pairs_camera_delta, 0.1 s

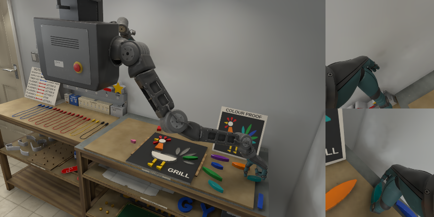R 462 339 1095, -7 92 38, 98 14 -15, 49, tips 15 4 124, 15 91 126, 6 44 74, -10 40 66. L -203 -357 1484, -7 92 38, -41 33 -85, 96, tips 15 12 123, 21 -106 124, 4 -106 125, -13 -107 122. Base. Camera 737, 7 -92 -38

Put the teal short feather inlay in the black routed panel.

R: position x=+0 y=+3 z=+0 rotation rx=+0.0 ry=-0.4 rz=-0.1 grip=-5 thumb thumb_x=+0 thumb_y=+4 thumb_z=+0 index index_x=+0 index_y=-3 index_z=+0 middle middle_x=+0 middle_y=+0 middle_z=+0 ring ring_x=+0 ring_y=+0 ring_z=-1 | L: position x=+0 y=+0 z=+0 | base forward=+0 left=+0 turn_left=+0.0
